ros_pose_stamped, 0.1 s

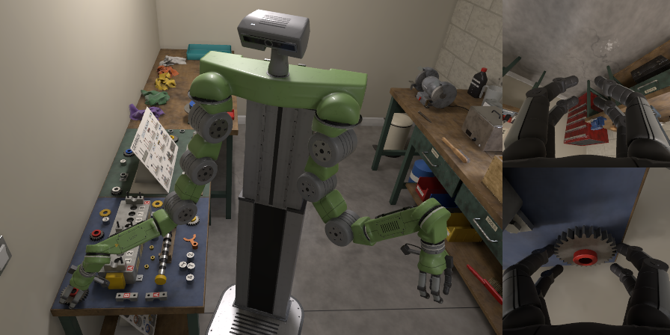R 438 -600 825, 12 -52 -85, 97 22 0, 89, tips 18 -53 146, 18 52 146, -18 48 147, -18 -47 147. L 282 569 1123, 18 33 -93, -88 47 0, 23, tips 19 19 147, 18 -20 146, -18 -20 147, -18 20 147. Base. Camera 1090 209 2023, -79 -20 -58, -28 96 5
right_pose: {position: {x: 0.4379, y: -0.6005, z: 0.8254}, orientation: {x: 0.599, y: 0.752, z: -0.172, w: 0.215}}
right_gripper: {position: 0.0889}
right_thumb: {thumb_x: 0.0182, thumb_y: -0.0529, thumb_z: 0.1463}
right_index: {index_x: 0.0184, index_y: 0.0520, index_z: 0.1464}
right_middle: {middle_x: -0.0184, middle_y: 0.0476, middle_z: 0.1466}
right_ring: {ring_x: -0.0184, ring_y: -0.0470, ring_z: 0.1466}
left_pose: {position: {x: 0.2816, y: 0.5688, z: 1.1226}, orientation: {x: -0.504, y: 0.843, z: 0.097, w: 0.164}}
left_gripper: {position: 0.0229}
left_thumb: {thumb_x: 0.0189, thumb_y: 0.0192, thumb_z: 0.1467}
left_index: {index_x: 0.0184, index_y: -0.0197, index_z: 0.1464}
left_middle: {middle_x: -0.0184, middle_y: -0.0199, middle_z: 0.1468}
left_ring: {ring_x: -0.0184, ring_y: 0.0202, ring_z: 0.1467}
base: {forward: 0.0000, left: 0.0000, turn_left: 0.000}

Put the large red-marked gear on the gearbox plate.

right_pose: {position: {x: 0.4378, y: -0.6007, z: 0.8248}, orientation: {x: 0.599, y: 0.752, z: -0.172, w: 0.215}}
right_gripper: {position: 0.0945}
right_thumb: {thumb_x: 0.0182, thumb_y: -0.0592, thumb_z: 0.1463}
right_index: {index_x: 0.0184, index_y: 0.0513, index_z: 0.1464}
right_middle: {middle_x: -0.0184, middle_y: 0.0355, middle_z: 0.1466}
right_ring: {ring_x: -0.0184, ring_y: -0.0350, ring_z: 0.1466}
left_pose: {position: {x: 0.2818, y: 0.5686, z: 1.1227}, orientation: {x: -0.504, y: 0.842, z: 0.097, w: 0.165}}
left_thumb: {thumb_x: 0.0189, thumb_y: 0.0190, thumb_z: 0.1463}
left_index: {index_x: 0.0184, index_y: -0.0191, index_z: 0.1464}
left_middle: {middle_x: -0.0184, middle_y: -0.0198, middle_z: 0.1469}
left_ring: {ring_x: -0.0184, ring_y: 0.0205, ring_z: 0.1467}
